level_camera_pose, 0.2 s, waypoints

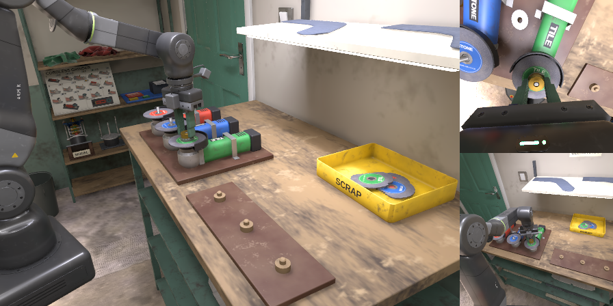R -144 353 934, 0 100 0, 76 0 -65, 30. Base. Camera 474, -3 42 91, 100 7 0
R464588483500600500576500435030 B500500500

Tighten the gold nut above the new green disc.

R464588483500600500576500435041
